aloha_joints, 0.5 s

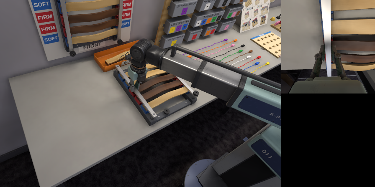R joints 64 85 112 112 0 -85 26, 355 -610 841, 0 0 -100, -100 -1 0, 17. Torso joints 638. Base. Camera 726 -148 1517, -43 -47 -77, -84 53 14
[1.108, 1.483, 0.112, 0.112, 0.003, -1.482, 0.456, 0.18, 0.638, 0.000, 0.000, 0.000]

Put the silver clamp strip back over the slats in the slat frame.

[1.108, 1.479, 0.113, 0.113, 0.001, -1.478, 0.456, 0.00, 0.638, 0.000, 0.000, -0.001]
